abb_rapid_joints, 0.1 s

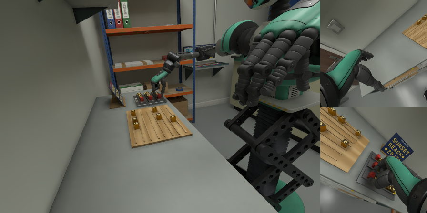R joints 40 76 -38 124 52 -64 44, 484 -281 46, 1 -1 -100, 100 6 1, 5, tips 15 33 124, 15 62 125, 7 45 63, -10 43 56, -22 41 51. L joints 79 102 -46 129 91 -75 31, 402 360 234, 0 0 -100, -100 0 0, 96, tips 15 12 123, 21 -106 124, 4 -106 125, -12 -107 122, -28 -104 102. Torso joints 235. Camera 623 563 317, -15 -91 -37, -98 19 -8
T_ROB_R: MoveAbsJ [40.2,76.0,-37.9,124.5,52.3,-64.3,43.7], vmax, fine, tool0;
T_ROB_R: g_MoveTo 5.5;
T_ROB_R: Set_thumb [15.3,33.2,124.0];
T_ROB_R: Set_index [15.4,62.1,125.3];
T_ROB_R: Set_middle [6.6,45.2,63.1];
T_ROB_R: Set_ring [-10.0,42.5,56.0];
T_ROB_R: Set_little [-21.9,41.5,51.3];
T_ROB_L: MoveAbsJ [78.7,102.2,-45.9,128.6,91.1,-75.0,30.7], vmax, fine, tool0;
T_ROB_L: g_MoveTo 96.0;
T_ROB_L: Set_thumb [15.2,12.0,123.1];
T_ROB_L: Set_index [21.1,-105.7,124.2];
T_ROB_L: Set_middle [4.0,-106.2,125.3];
T_ROB_L: Set_ring [-12.5,-106.9,121.5];
T_ROB_L: Set_little [-28.1,-104.4,102.2];
Set_torso [234.6];

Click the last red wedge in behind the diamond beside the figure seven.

T_ROB_R: MoveAbsJ [39.6,76.2,-38.1,124.4,51.9,-63.6,43.8], vmax, fine, tool0;
T_ROB_R: g_MoveTo 0.0;
T_ROB_R: Set_thumb [20.3,71.2,104.0];
T_ROB_R: Set_index [23.4,24.1,104.2];
T_ROB_R: Set_middle [6.6,45.2,64.0];
T_ROB_R: Set_ring [-10.0,42.7,55.6];
T_ROB_R: Set_little [-21.1,40.7,51.4];
T_ROB_L: MoveAbsJ [78.7,102.2,-45.9,128.6,91.2,-75.0,30.7], vmax, fine, tool0;
